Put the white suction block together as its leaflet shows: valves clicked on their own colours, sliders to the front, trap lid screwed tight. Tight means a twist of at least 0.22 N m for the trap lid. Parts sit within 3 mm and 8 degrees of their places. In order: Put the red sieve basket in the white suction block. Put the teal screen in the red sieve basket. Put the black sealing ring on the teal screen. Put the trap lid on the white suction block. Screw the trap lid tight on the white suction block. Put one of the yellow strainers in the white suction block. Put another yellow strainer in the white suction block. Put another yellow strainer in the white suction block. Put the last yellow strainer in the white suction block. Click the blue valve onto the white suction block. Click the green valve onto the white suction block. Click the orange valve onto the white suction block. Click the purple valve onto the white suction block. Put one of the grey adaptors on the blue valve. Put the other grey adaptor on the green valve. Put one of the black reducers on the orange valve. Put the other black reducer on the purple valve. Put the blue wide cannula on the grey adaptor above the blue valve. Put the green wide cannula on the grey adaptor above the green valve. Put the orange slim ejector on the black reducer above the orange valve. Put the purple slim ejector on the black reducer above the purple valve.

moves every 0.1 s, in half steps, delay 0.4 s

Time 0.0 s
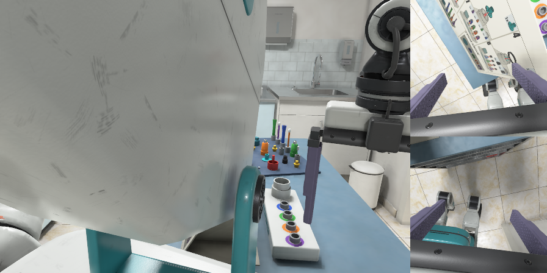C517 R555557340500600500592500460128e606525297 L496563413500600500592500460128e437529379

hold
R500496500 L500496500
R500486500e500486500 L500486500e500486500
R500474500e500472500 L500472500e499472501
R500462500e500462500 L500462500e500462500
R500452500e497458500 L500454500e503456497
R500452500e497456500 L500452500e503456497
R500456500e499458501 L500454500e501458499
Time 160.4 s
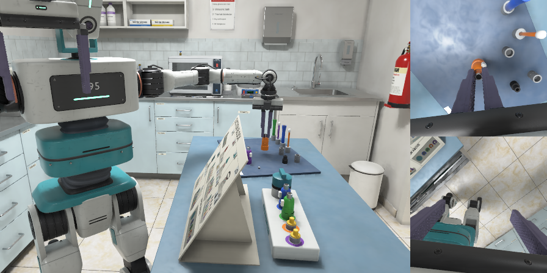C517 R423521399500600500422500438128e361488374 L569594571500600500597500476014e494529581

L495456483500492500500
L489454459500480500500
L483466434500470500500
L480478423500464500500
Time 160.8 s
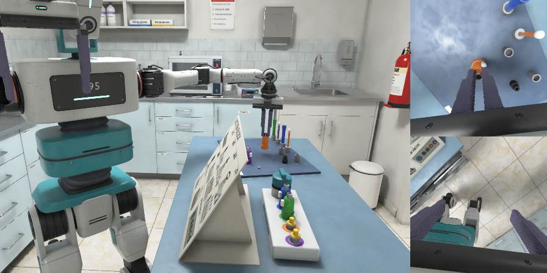C517 R423521399500600500422500438128e361488374 L569592570500600500597500478014e494528581

L479486421499464501500e509506492
L479488421499464501500
L479490421499462501500
L479490421499462501500
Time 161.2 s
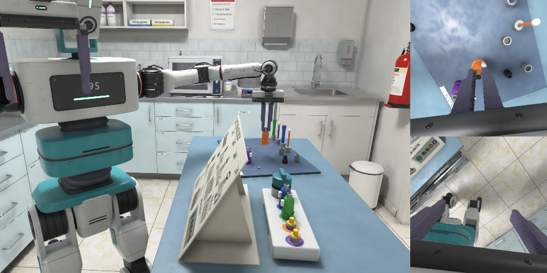C517 R423521399500600500422500438128e361488374 L565584558501600501600499498014e494527581

L480488420499464501500
L479488421500464500500
L479490421500462500500
L480490423499462501500
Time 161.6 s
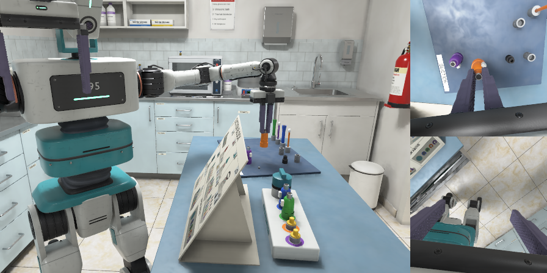C517 R423521399500600500422500438128e361488374 L561582541500600500597500526014e497528579

L480490423499462501500
L479488421499462499500
L479488421499464499500
L480490423499464501500
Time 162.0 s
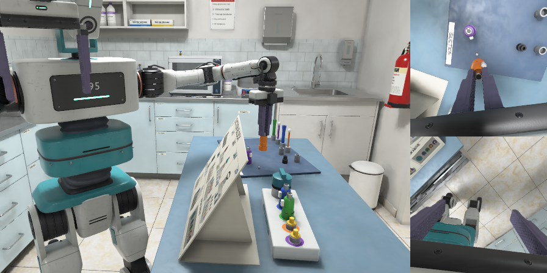C517 R423521399500600500422500438128e361488374 L557579523500600501586500551014e503527574

L482490421499462501500
L482490421500462500500
L482488421500464500500
L483488423500464500500e532494446
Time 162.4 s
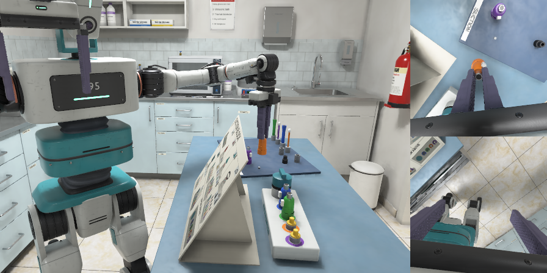C517 R422521399500600500422500438128e361488374 L552577506500600500568500573014e511527566

L486488423499462501500e529492443
L487490422497462500500e528490439
L487490422499464499500e527490437
L489488423500464500500
